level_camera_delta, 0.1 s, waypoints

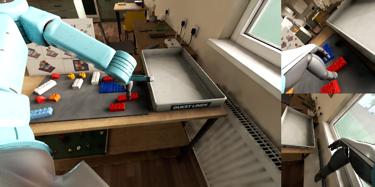R 284 78 133, 0 100 0, 56 0 83, 96, tips 15 -12 123, 21 106 124, 4 106 125. L -59 368 373, 0 100 0, 20 0 -98, 55, tips 15 -12 124, 21 -82 125, 4 -81 125. Base. Camera 428, 0 71 70, 100 0 0

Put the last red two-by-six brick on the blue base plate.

R500500500 L500502501501500500498t500497500i500502500m500502500 B500500500
